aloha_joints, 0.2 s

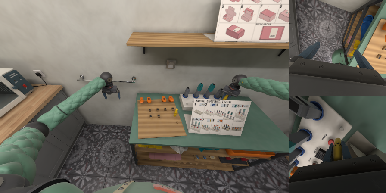R joints 83 62 -106 69 -85 68 -134, 830 -686 978, 0 0 -100, -64 -77 0, 24. L joints 39 45 -41 102 58 -102 41, 760 328 1006, 0 0 -100, 6 -100 0, 110. Torso joints 875. Base. Camera 147 2 1637, 71 5 -70, 6 -100 0
[0.676, 0.784, -0.716, 1.776, 1.008, -1.787, 0.721, 1.00, 1.447, 1.077, -1.849, 1.202, -1.482, 1.184, -2.336, 0.22, 0.875, 0.000, 0.000, 0.000]

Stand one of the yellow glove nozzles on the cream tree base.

[0.673, 0.784, -0.717, 1.775, 1.007, -1.783, 0.720, 1.00, 1.419, 1.052, -1.852, 1.101, -1.451, 1.160, -2.414, 0.14, 0.877, 0.000, 0.000, 0.000]
